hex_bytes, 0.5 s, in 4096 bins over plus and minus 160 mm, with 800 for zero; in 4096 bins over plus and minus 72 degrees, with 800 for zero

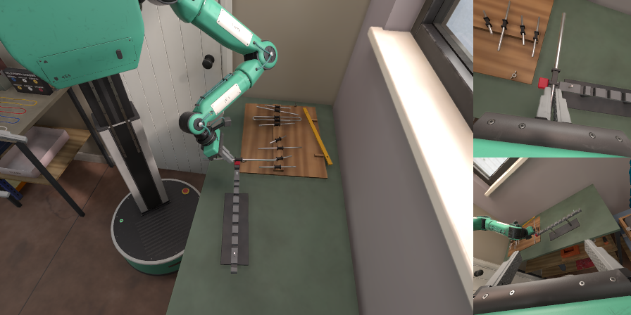R -475 437 354, 87 47 14, -8 41 -91, 110. L -21 746 641, 56 83 -2, -2 -1 -100, 6. Base. Camera 908, 0 76 65, 100 -1 0

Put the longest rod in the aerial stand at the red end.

7FF7FB80080080080000073285B8C28047FB80BFF8800800800
